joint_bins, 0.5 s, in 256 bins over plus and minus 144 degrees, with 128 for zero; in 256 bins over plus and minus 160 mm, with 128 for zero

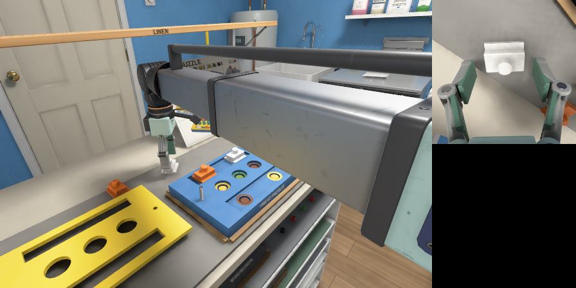R joints 11 88 194 184 0 -89 -54, 872 -159 47, 0 0 -100, -69 73 0, 67. Torso joints 668. Camera 355 143 387, 64 -61 -46, -71 -71 -4

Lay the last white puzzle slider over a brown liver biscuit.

128 127 128 128 128 129 128 72 128
